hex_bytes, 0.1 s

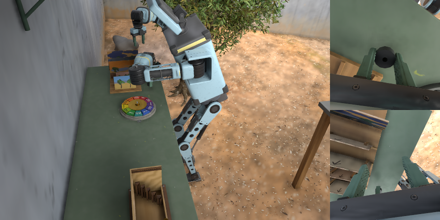R -200 835 1918, 0 100 0, 79 -1 62, 62. L -120 1034 1669, -1 100 1, 43 1 -90, 33. Base. Camera 1071, -1 61 80, 100 1 0

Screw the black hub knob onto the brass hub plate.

8008008008008008007057398BF77F8077F86DDCD1800800800
